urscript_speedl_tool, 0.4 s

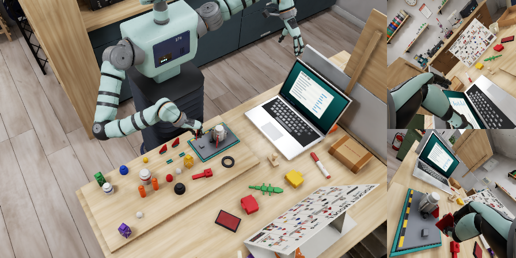R -7 1116 808, 13 99 -3, 98 -13 -14, 0, tips 14 34 103, 18 43 106, 5 44 105. L 366 849 1045, 0 100 0, -56 0 83, 81, tips 13 10 103, 18 -89 104, 3 -90 105. Base. Camera 1254, -2 80 60, 100 2 0

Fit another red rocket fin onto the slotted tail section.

speedl(in_tool([0.058, 0.129, -0.040, -0.01, 0.17, -1.29]), a=5) # right
rq_move(255) # right
set_thumb([0.000, 0.000, 0.000]) # right
set_index([0.000, 0.000, 0.000]) # right
set_middle([0.000, 0.000, 0.000]) # right
speedl(in_tool([0.000, 0.000, 0.000, 0.00, 0.00, 0.00]), a=5) # left
rq_move(0) # left
set_thumb([0.000, 0.000, 0.000]) # left
set_index([0.000, 0.000, 0.000]) # left
set_middle([0.000, 0.000, 0.000]) # left
set_base([0.000, 0.000, 0.000])
